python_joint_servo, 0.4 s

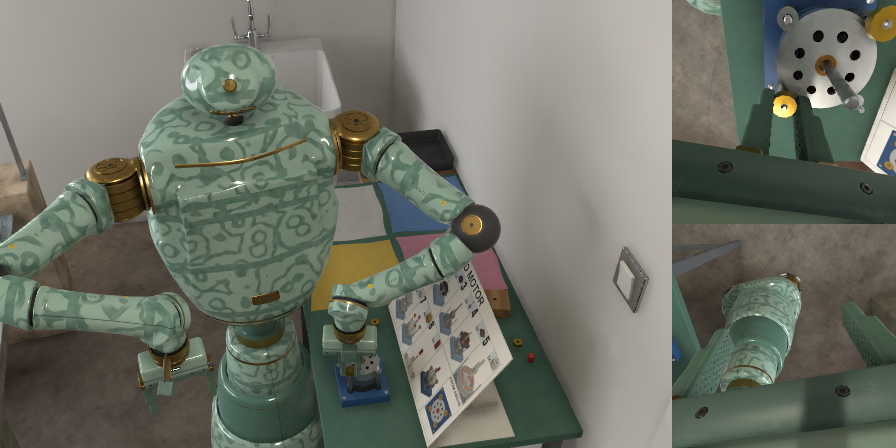R joints 98 53 -107 127 -122 93 -134, 354 -208 275, 0 1 -100, 1 -100 -1, 98. L joints 82 32 -128 124 75 -72 -78, 266 144 102, -1 0 -100, 36 93 -1, 19. Torso joints 452. Base. Camera 1215 -180 1335, -74 23 -63, 32 95 -2
right.servo_j([1.711, 0.917, -1.859, 2.209, -2.135, 1.623, -2.347])
right.gripper.move(0.098)
left.servo_j([1.424, 0.562, -2.227, 2.160, 1.309, -1.260, -1.354])
left.gripper.move(0.019)
torso.move(0.452)
base.move(0.000, 0.000, 0.000)

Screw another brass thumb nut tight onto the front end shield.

left.servo_j([1.430, 0.556, -2.233, 2.156, 1.313, -1.254, -1.416])
left.gripper.move(0.000)
